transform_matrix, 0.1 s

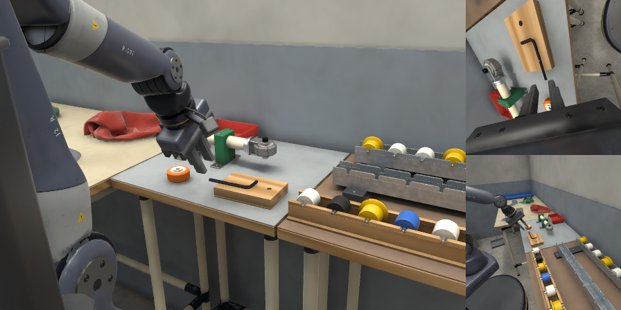R 369 -208 74, 38 -32 -87, -67 56 -49, 21. Base. Camera -385 -153 384, 92 -14 -37, -16 -99 -5
matrix: -0.641 -0.669 0.376 0.369 -0.767 0.558 -0.315 -0.208 0.001 -0.491 -0.871 0.074; gripper: 0.021
base: 0.000 0.000 0.000

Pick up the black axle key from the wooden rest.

matrix: -0.641 -0.666 0.381 0.372 -0.767 0.557 -0.318 -0.215 -0.001 -0.496 -0.868 0.054
